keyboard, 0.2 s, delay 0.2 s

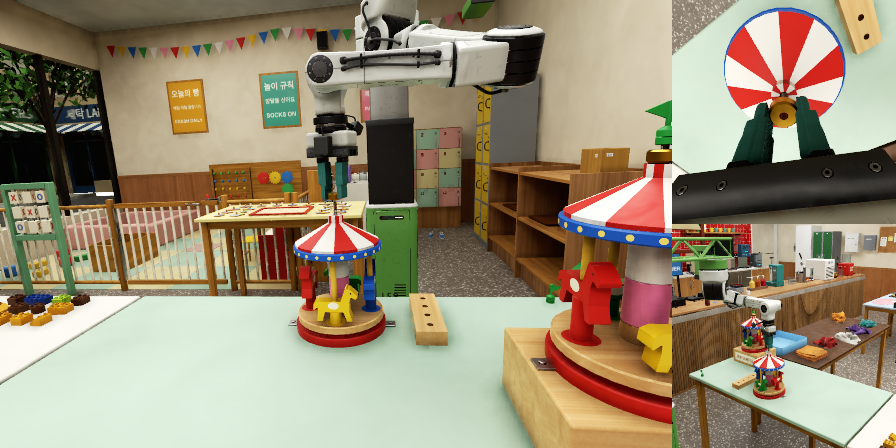R -8 82 752, 0 100 0, 88 0 -47, 27. Base. Camera 382, -1 20 98, 100 5 0

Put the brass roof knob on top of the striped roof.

> f5 x27
